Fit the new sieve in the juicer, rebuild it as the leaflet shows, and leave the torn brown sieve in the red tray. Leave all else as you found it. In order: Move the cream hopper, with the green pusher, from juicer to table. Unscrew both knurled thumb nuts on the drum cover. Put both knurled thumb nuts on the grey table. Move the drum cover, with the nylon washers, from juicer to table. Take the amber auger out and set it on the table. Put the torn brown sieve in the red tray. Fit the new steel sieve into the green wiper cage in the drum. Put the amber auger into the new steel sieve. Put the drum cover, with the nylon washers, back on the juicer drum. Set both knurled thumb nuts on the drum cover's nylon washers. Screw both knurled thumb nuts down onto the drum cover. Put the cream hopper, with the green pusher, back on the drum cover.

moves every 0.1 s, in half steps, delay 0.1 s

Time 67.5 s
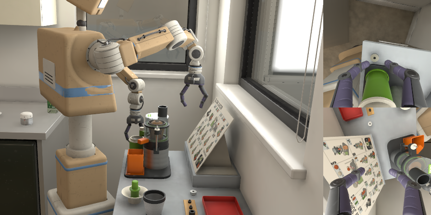C515 R541602657500600500404500527058t500462646i500537646e511521611 L471672723500600499597500522035t500526646i500474646e434564737

R495498493
hold
hold
B496500507
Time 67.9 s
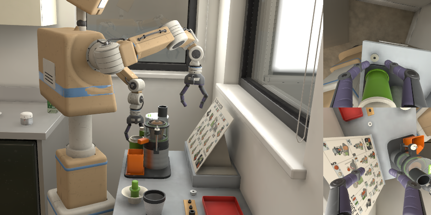C515 R541602656500600500404500527058t500462646i500537646e512521610 L471672723500600499597500522035t500526646i500474646e434564737

B488501523
B478501540
B471501553
B467501560
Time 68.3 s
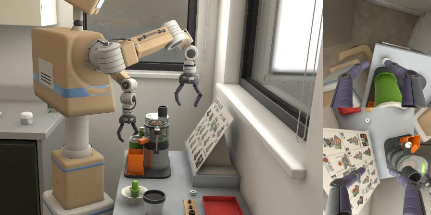C515 R530602666500600500401500517058t500462646i500537646e506521615 L453672725500600499595500533035t500526646i500474646e414564735

B466501562
B468501558
B474501546
B484500530
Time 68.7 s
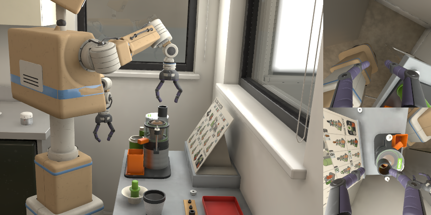C515 R511601676500600500400500502058t500462646i500537646e496521623 L426672723500600500588500547035t500526646i500474646e390564728

B493500513
hold
hold
hold
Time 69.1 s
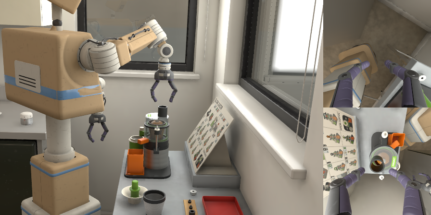C515 R507602678500600500400500498058t500462646i500537646e492522625 L420672722500600499587500550035t500526646i500474646e381564723

hold
hold
L498496497
hold
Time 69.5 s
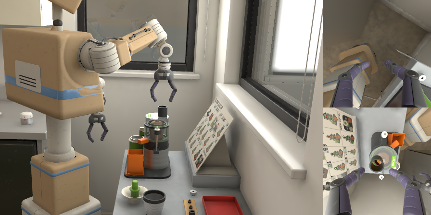C515 R507602678500600500400500498058t500462646i500537646e492521625 L420672721500600500587500550035t500526646i500474646e380564724

hold
hold
hold
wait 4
R498508494t500501500i500499500
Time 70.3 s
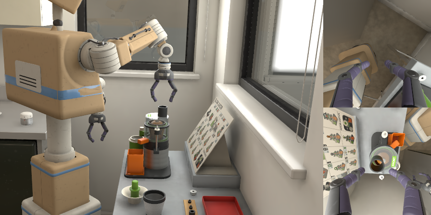C515 R507602678500600500400500498058t500462646i500537646e492521625 L420672722500600500587500550035t500526646i500474646e380564724

R498518494t500505499i500493499
R498530494t500501500i500499500
R500536493500498500500t500506500i500491499
R498534494t500499501i500502501
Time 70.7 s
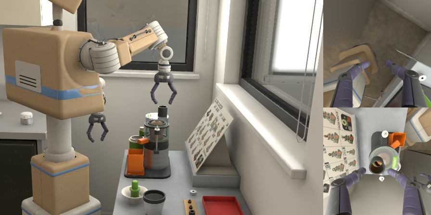C515 R507606678500600500400500498051t500465645i500533646e493524625 L420672722500600500587500550035t500526646i500474646e380564724

R498526494
R498518494
R498512494t500499500i500502500
hold
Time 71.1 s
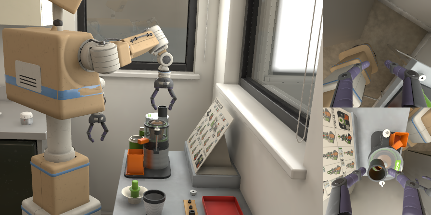C515 R507612678500600500400500497053t500465646i500534647e494527626 L420672722500600500587500550035t500526646i500474646e380564724

hold
hold
Rt500511500i500489500
Rt500504499i500494499
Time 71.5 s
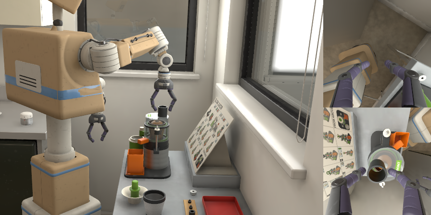C515 R507613678500600500400500497053t500465646i500535647e494528626 L420672722500600500587500550035t500526646i500474646e380564724

Rt500504500i500496500
Rt500504499i500496499
Rt500510498i500487497
Rt500515496i500479494
Rt500515496i500478493
Rt500515496i500478493
hold
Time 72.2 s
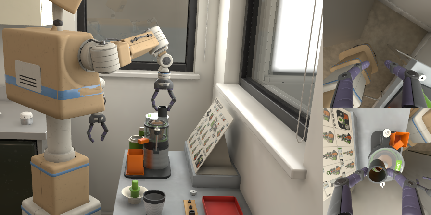C515 R507613678500600500400500497039t500472646i500528646e494528626 L420672722500600500587500550035t500526646i500474646e380564724

hold
Ri500478493
hold
R499496496
hold
R497496495
hold
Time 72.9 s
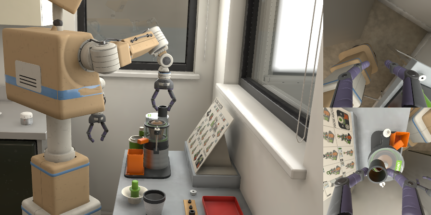C515 R507613678500600500400500497039t500472646i500528646e494528626 L420672722500600500587500550035t500526646i500474646e380564724

hold
R498494494
R498490494
R498486494
R497486492
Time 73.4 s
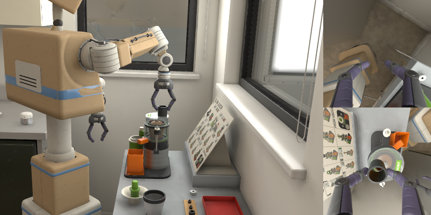C515 R507613678500600500400500497039t500472646i500528646e494528626 L420672722500600499587500550035t500526646i500474646e380564724

R497486492
R498486494
hold
hold
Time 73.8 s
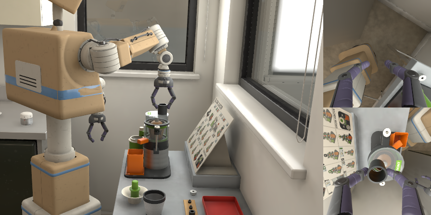C515 R507610678500600500400500497039t500472646i500528646e494526625 L420672722500600500587500550035t500526646i500474646e380564724

hold
hold
R498490494
R498484494
